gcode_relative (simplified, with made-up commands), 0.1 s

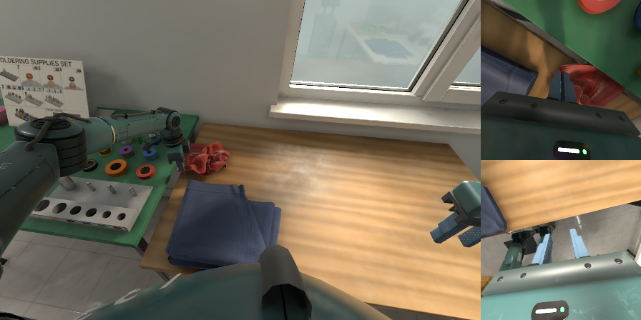R 319 -331 1042, -1 -1 -100, 0 -100 1, 36. L 587 304 828, -1 0 -100, 94 34 -1, 4. Base. Head 9 46. Camera 109 12 1395, 69 11 -72, 15 -99 0

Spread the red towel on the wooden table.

T2 G91 G1 X3.1 Y-1.3 Z5.9 A0.1 B-0.5 C-0.5 S0.0
